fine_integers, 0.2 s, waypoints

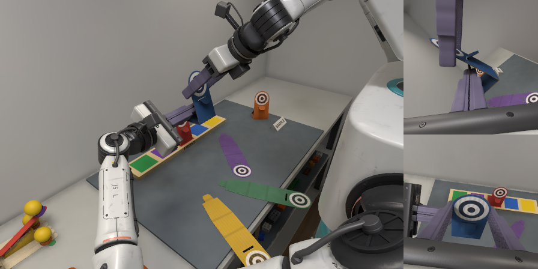R 517 -40 1152, 71 0 -70, 0 -100 -1, 67. L 520 -31 1098, 0 -100 -1, -84 0 -55, 0. Base. Camera 102 443 1412, 54 -65 -53, -77 -64 -1
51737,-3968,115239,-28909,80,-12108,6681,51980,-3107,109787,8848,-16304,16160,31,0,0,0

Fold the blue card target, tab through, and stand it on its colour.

51767,-3957,115161,-28871,95,-12038,6077,51888,-3138,109867,8747,-16265,16220,1131,-1,2,-1
